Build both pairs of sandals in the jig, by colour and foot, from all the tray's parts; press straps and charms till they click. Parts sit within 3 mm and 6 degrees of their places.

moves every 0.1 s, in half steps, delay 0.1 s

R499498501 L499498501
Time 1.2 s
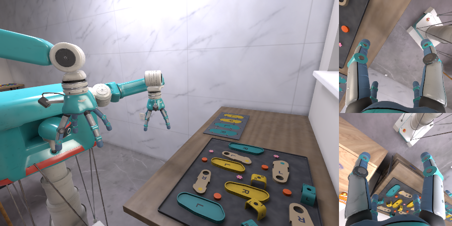C518 R438548366500600500563500577126t500427623i572500623m500572623r428500623e369480347 L481573447501600500436500423126t500573623i573500623m500427623r427500623e474536517

B500500502
B501500508
B502500516
B502500526
B503501533
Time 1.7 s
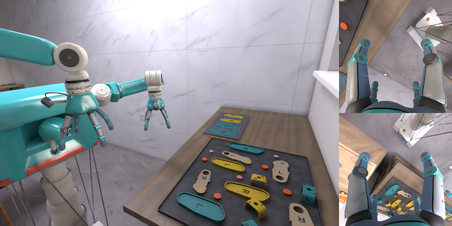C518 R440548368500600500560500580126t500427623i572500623m500572623r428500623e372480347 L480573451501600500439500421126t500573623i573500623m500427623r427500623e471536521

L497496503 B504502540
R503498500 B504504546
B505505552
L499498501 B506506556
L500498503 B506508558
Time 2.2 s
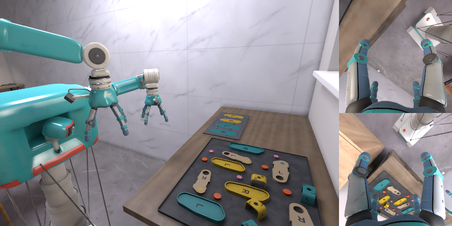C518 R450548381500600500546500589126t500427623i572500623m500572623r428500623e385480348 L475573469501600500453500412126t500573623i573500623m500427623r427500623e457536534

R501498501 B507510562
B507512567
B508514566
B508517570
B509519573
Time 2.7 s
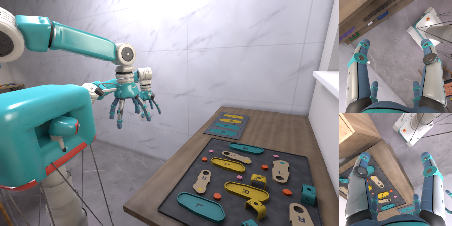C518 R462548404500600500521500598126t500427623i572500623m500572623r428500623e407480354 L462573496501600500478500402126t500573623i573500623m500427623r427500623e428536553

B510521569
L500498500 B511524568
B512526565
B513529562
B513531560
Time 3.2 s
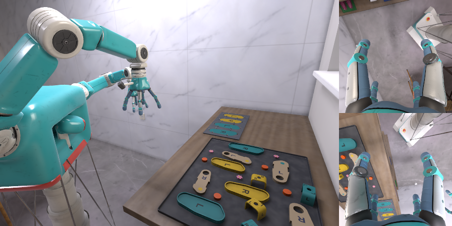C518 R467548433500600500489500599126t500427623i572500623m500572623r428500623e431480369 L439573521501600500510500401126t500573623i573500623m500427623r427500623e388536565

B512532557
B511534553
B510536548
B509538544
B508540539
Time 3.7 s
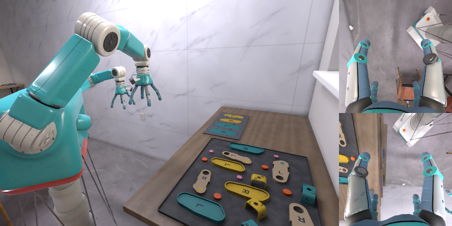C518 R467548460500600500462500593126t500427623i572500623m500572623r428500623e449480388 L416573536500600501537500407126t500573623i573500623m500427623r427500623e354536564

L500498500 B507542533
B506544525
B505545519
B504546512
B503548505
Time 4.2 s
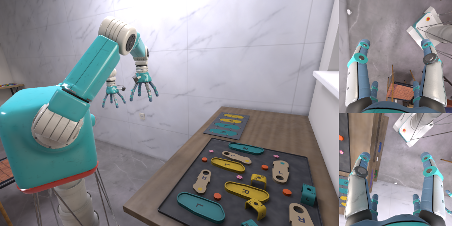C518 R463548477500600500445500584126t500427623i572500623m500572623r428500623e460480406 L398573543500600501554500416126t500573623i573500623m500427623r427500623e329536558

L500498500 B501549496
B499550488
R498496496 L500496497
hold
hold
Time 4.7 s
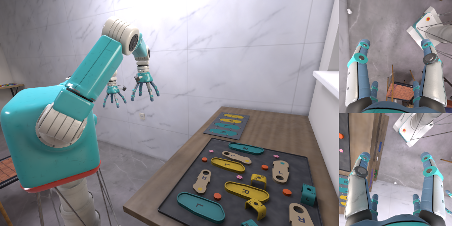C518 R465548477500600500447500585126t500427623i572500623m500572623r428500623e461480406 L401573543500600501552501415126t500573623i573500623m500427623r427500623e332536559

hold
hold
hold
hold
hold
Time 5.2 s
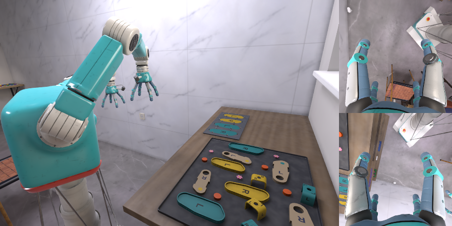C518 R463548478500600500445500584126t500427623i572500623m500572623r428500623e461480407 L399573543500600501554500416126t500573623i573500623m500427623r427500623e330536558

hold
hold
B501500503
B506500514
B511500533
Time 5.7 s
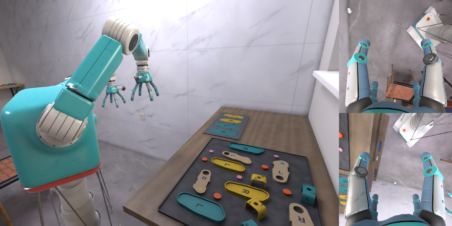C518 R465547478500600500445500584126t500427623i572500623m500572623r428500623e462480408 L400573544500600501554501416126t500573623i573500623m500427623r427500623e331536559

R499500504 L497500503 B515501549
B520504541
B524505547
L501498501 B527506553
B528508554
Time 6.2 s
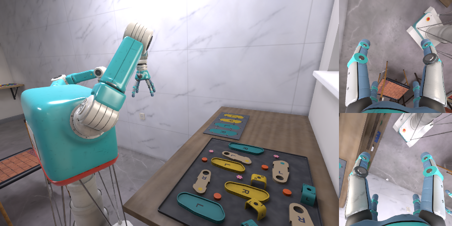C518 R458548505500600500426500568126t500427623i572500623m500572623r428500623e473480435 L379573552500600501573500432126t500573623i573500623m500427623r427500623e309536549

B527509551
B525511546
B523513538
B518515527
B513516515
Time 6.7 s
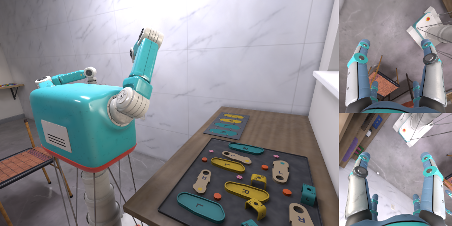C518 R449548527500600500413500550126t500427623i572500623m500572623r428500623e479480460 L362573556500600501586500449126t500573623i573500623m500427623r427500623e295536539

R501496496 L501496496 B507518501
L500496497 B503519488
B506519489
B516518495
B527518488
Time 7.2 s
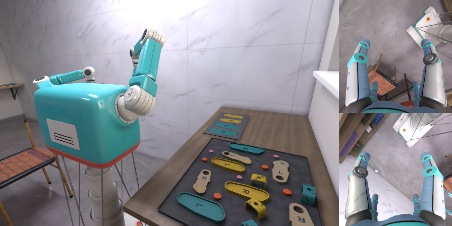C518 R448547534500600500411500545126t500427623i572500623m500572623r428500623e481480472 L359573559500600501589501453126t500573623i573500623m500427623r427500623e293536538

B537517482
B547516480
B554515479
B560514478
B565513478
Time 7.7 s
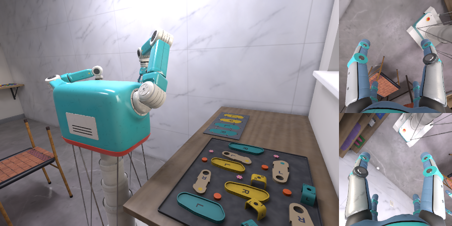C518 R459548558500600500411500545126t500427623i572500623m500572623r428500623e493480495 L370573582500600501589500454126t500573623i573500623m500427623r427500623e304536560

B568511478
B568510478
B567509478
B564508478
B559507477
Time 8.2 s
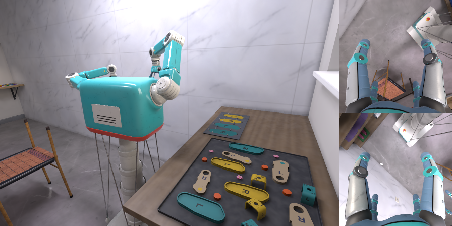C518 R476548590500600500411500545126t500427623i572500623m500572623r428500623e509480527 L387573614500600501589500454126t500573623i573500623m500427623r427500623e320536592

B551507477
L498496496 B543506477
B534505477
B524505477
B513505477
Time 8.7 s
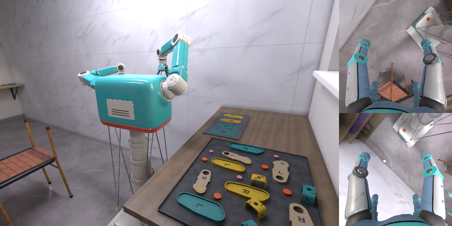C518 R485548608500600500411500545126t500427623i572500623m500572623r428500623e517480544 L396573632500600501589500454126t500573623i573500623m500427623r427500623e328536609

R498496493
hold
hold
L499498499
hold
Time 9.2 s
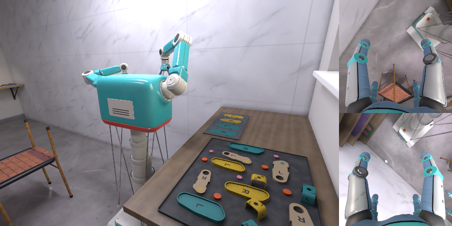C518 R489548608500600500412500548126t500427623i572500623m500572623r428500623e520480544 L401573635500600501587500451126t500573623i573500623m500427623r427500623e333536616

hold
hold
B500500500
R499498499
R496500496499498501500
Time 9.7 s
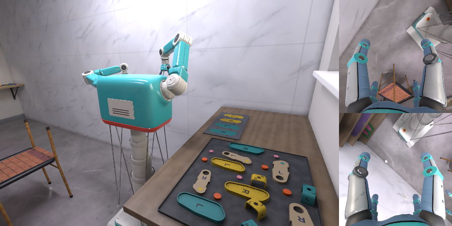C518 R489548608500600500412500548126t500427623i572500623m500572623r428500623e520480544 L401573635500600501587500451126t500573623i573500623m500427623r427500623e333536616

R490502494497496503500
R487504491496496504500
R482508490496494507500
R478510489494492510500e515514510
R475510486492490512500e518518513
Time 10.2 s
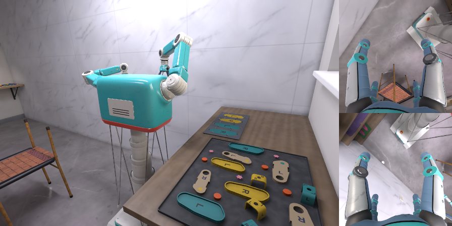C518 R485550605494600495410497544126t500427623i572500623m500572623r428500623e521482545 L401573635500600501587500451126t500573623i573500623m500427623r427500623e333536616

R472510483491488513500e516518512
R466510478490488515500e516520512
R463508475491486516500e521522513
R463508473491484519500e522524514
R461506471490482520500e522526514
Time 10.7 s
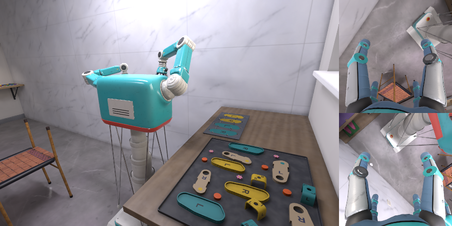C518 R476553599482597485406487533126t500427623i572500623m500572623r428500623e526487549 L401573635500600501587500451126t500573623i573500623m500427623r427500623e333536616

R458502469489482522500e524530516
R458496466489480525500e526532515
R458492463489480528500e529536515
R459488461489480530500e531540514
R461482460491478532500e531542514
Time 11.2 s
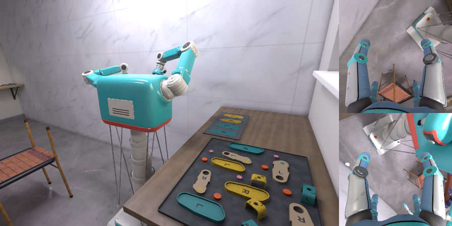C518 R466553591466590471406471520126t500427623i572500623m500572623r428500623e531494552 L401573635500600501587500451126t500573623i573500623m500427623r427500623e333536616

R465474458492476533500e532544512
R470466458492476536500e533548511
R476460458494476537500e535552509
R483454459495478539500e536556508
R490448460498478541500e537560506
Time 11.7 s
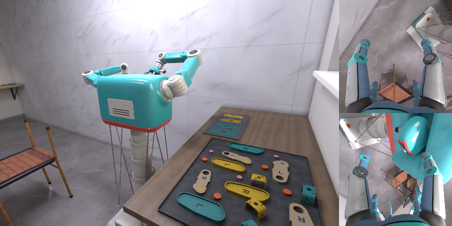C518 R458544579447572455418443503126t500427623i572500623m500572623r428500623e540506555 L401573635500600501587500451126t500573623i573500623m500427623r427500623e333536616

R500446460500478543500e538564502
R510442461501478544500e537564498
R522438460504480546500e537566495
R533436463507482549500e536570492
R546436463510484549500e539574486
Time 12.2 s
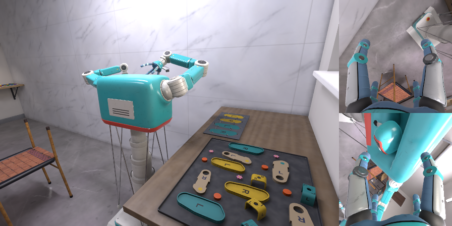C518 R460528568432547444449415489126t500427623i572500623m500572623r428500623e550523556 L401573635500600501587500451126t500573623i573500623m500427623r427500623e333536616

R556440464511486547500e533576484
R567444466514488547500e533576478
R579450465517492550500e534578471
R587456462520496550500e535576464
R592464459523498547500e529580461
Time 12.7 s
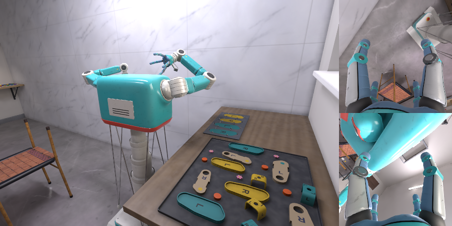C518 R479513560422521441494404474126t500427623i572500623m500572623r428500623e560543550 L401573635500600501587500451126t500573623i573500623m500427623r427500623e333536616

R599474454527502545500e524580457
R603482450528506544500e522580450
R604492445530508542500e521578443
R601502440531512541500e515578438
R598512434532518536500e511576433
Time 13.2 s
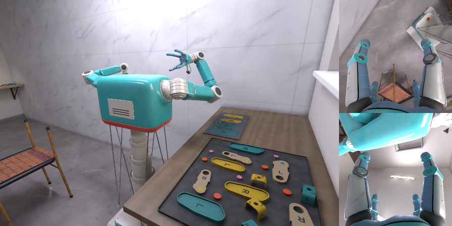C518 R509508546414498449532421448126t500427623i572500623m500572623r428500623e568568534 L401573635500600501587500451126t500573623i573500623m500427623r427500623e333536616

R595518426533522532500e508572427
R587526420534524528500e505568422
R574530416534526522500e501562418
R556524395541518520500e491556431
R529510352560490523500e479544476
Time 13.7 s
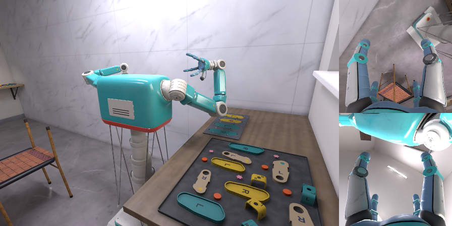C518 R532515525406488467535452419126t500427623i572500623m500572623r428500623e570586513 L401573635500600501587500451126t500573623i573500623m500427623r427500623e333536616

R510510319578456521500e466530529
R509526318590442519500e465514557
R519536343596452524500e482496545
R525526384593470531500e507482519
R525512418584482537500e523472499
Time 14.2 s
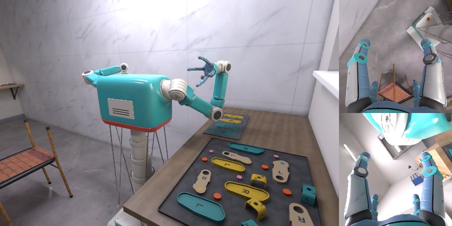C518 R538522482425509435564530430126t500427623i572500623m500572623r428500623e565588520 L401573635500600501587500451126t500573623i573500623m500427623r427500623e333536616

R521506431580484539500e528468490
R517508432579482538500e527468484
R514512433579480535500e526468483
R513514434577478533500e526468483
R509516436576476532500e523470483
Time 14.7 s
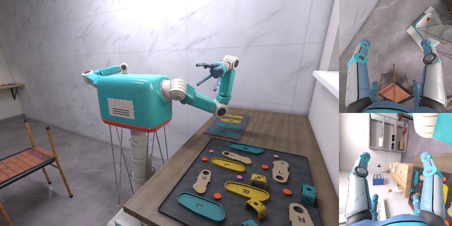C518 R543526464428530437549585484126t500427623i572500623m500572623r428500623e573579515 L401573635500600501587500451126t500573623i573500623m500427623r427500623e333536616

R507520437574472531500e522470482
R509524439574468528500e520472480
R506526442571466525500e520472480
R504528445568464523500e517472481
R504530447566462521500e516472479
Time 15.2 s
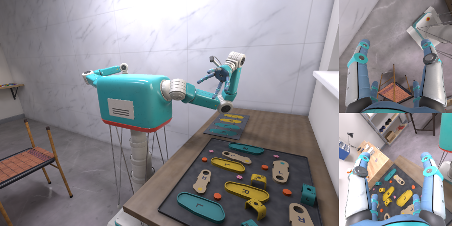C518 R546533450434549443522585547126t500427623i572500623m500572623r428500623e577573511 L401573635500600501587500451126t500573623i573500623m500427623r427500623e333536616

R504532450565460520500e514472481
R504534453562458517500e513474482
R504536456560456513500e513474479
R503536457557456511500e513474477
R502536462553456509500e510476480
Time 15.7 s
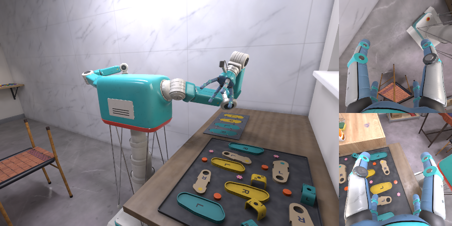C518 R548543438443568454483545588126t500427623i572500623m500572623r428500623e582565506 L401573635500600501587500451126t500573623i573500623m500427623r427500623e333536616

R504536466550454507500e509476484
R505538470547452504500e507476483
R507538471544452502500e506478478
R507536474541454499500e506478478
R506536476540454498500e506478481
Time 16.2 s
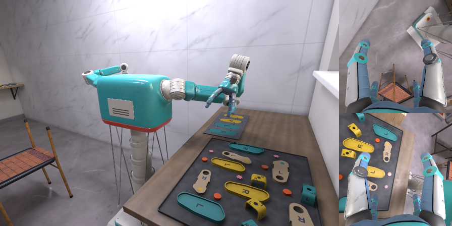C518 R550555429457584467440500580126t500427623i572500623m500572623r428500623e585558499 L401573635500600501587500451126t500573623i573500623m500427623r427500623e333536616

R504536480535454496500e505480483
R507532483531456495500e503482481
R508532485529458494500e503482481
R508530485528458493500e503482481
R508528488524458491500e502484483
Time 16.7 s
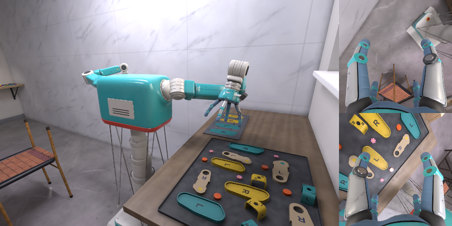C518 R552565425472594480413483546126t500427623i572500623m500572623r428500623e586552494 L401573635500600501587500451126t500573623i573500623m500427623r427500623e333536616

R509528490521460492500e502484491
R509526492519464490500e502488489
R509524492516466490500e501486487
R508522491515468489500e500488484
R508520494514470491500e501490487
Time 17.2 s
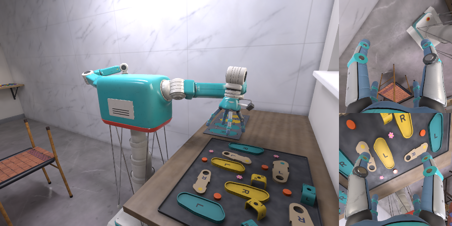C518 R555572423484598489402485514126t500427623i572500623m500572623r428500623e586549492 L401573635500600501587500451126t500573623i573500623m500427623r427500623e333536616

R507518495511472491500e501492490
R507516498511474491500e501490493
R507514498508478491500e499490492
R505512497507480493500e499494492
R504512498507482493500
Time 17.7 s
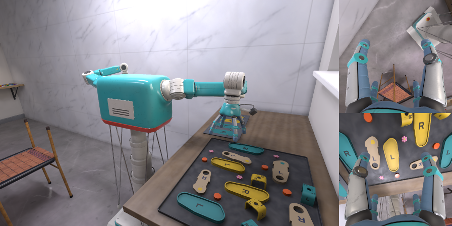C518 R558578423494600496401494487126t500427623i572500623m500572623r428500623e586546488 L401573635500600501587500451126t500573623i573500623m500427623r427500623e333536616

R507510498505484494500
R505506497502486494500
R503504500502488494500
R503504500504492496500
R501502499503496497500
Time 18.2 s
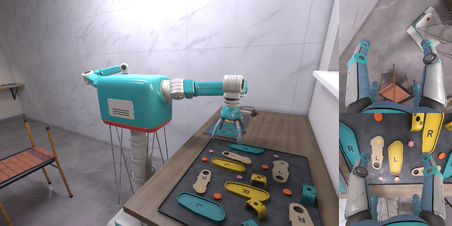C518 R559580423499600499403499476126t500427623i572500623m500572623r428500623e586545487 L401573635500600501587500451126t500573623i573500623m500427623r427500623e333536616

R501500499501498499500
R500498500500498500500
hold
R499498499
hold
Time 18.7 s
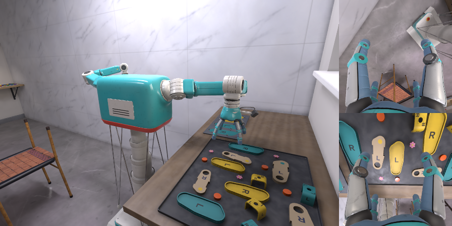C518 R559580423500600500404500474126t500427623i572500623m500572623r428500623e586544487 L401573635500600501587500451126t500573623i573500623m500427623r427500623e333536616

hold
hold
hold
R499496499
hold
